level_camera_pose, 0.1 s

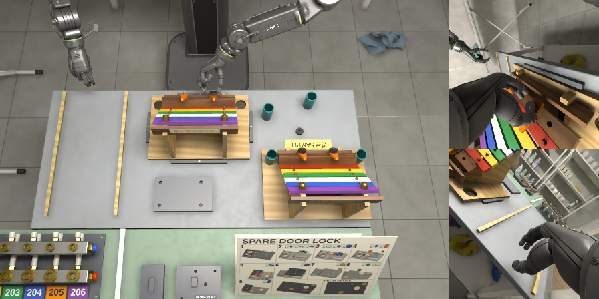R -455 1156 675, 0 100 -10, 20 -10 -97, 30, tips 13 18 104, 20 61 105, 5 61 106, -8 34 56, -18 33 50. L -39 1150 627, 1 64 -76, 95 -25 -20, 37, tips 13 -14 104, 20 -64 105, 6 -64 105, -8 -34 54, -18 -33 49. Base. Camera 1246, 0 94 34, 100 0 0
R386789419500600490520490403030t500500500i500500500m500500500r500500500l500500500 L490787407501564424595475480037t500500500i500500500m500500500r500500500l500500500 B500500500

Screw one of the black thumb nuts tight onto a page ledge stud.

Ri500499500l499500500 L491787407500564423595524520037i500501500
